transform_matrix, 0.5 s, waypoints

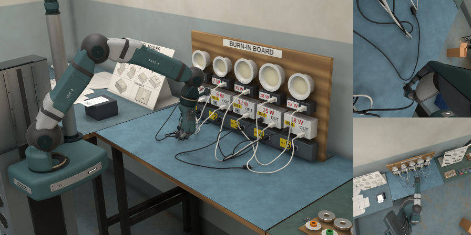R 268 432 79, -66 5 -75, 65 -45 -61, 4, tips 15 33 124, 16 59 126, 7 45 63. Base. Camera 1395 -706 802, -65 66 -38, 72 69 -5
matrix: 0.368 0.652 -0.663 0.268 0.890 -0.455 0.046 0.432 -0.271 -0.606 -0.748 0.079; gripper: 0.004; thumb: 0.015 0.033 0.124; index: 0.016 0.059 0.126; middle: 0.007 0.045 0.063
base: 0.000 0.000 0.000

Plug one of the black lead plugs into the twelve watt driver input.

matrix: -0.074 0.810 -0.581 0.272 0.997 0.079 -0.018 0.431 0.031 -0.581 -0.813 0.081; gripper: 0.000; thumb: 0.017 0.053 0.117; index: 0.019 0.039 0.118
